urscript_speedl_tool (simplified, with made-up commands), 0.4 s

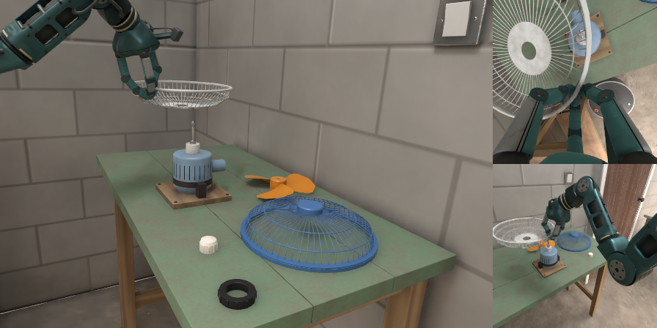R -223 83 844, 15 96 25, -42 29 -86, 0, tips 0 -9 151, 5 3 151, -5 3 151. Base. Camera 336, 1 28 96, 100 -5 0

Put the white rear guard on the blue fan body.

speedl(in_tool([0.120, 0.132, -0.014, -0.01, 0.11, 0.28]), a=5)
rq_move(146)
set_thumb([0.000, 0.000, 0.000])
set_index([0.000, 0.000, 0.000])
set_middle([0.000, 0.000, 0.000])
set_base([0.000, 0.000, 0.000])
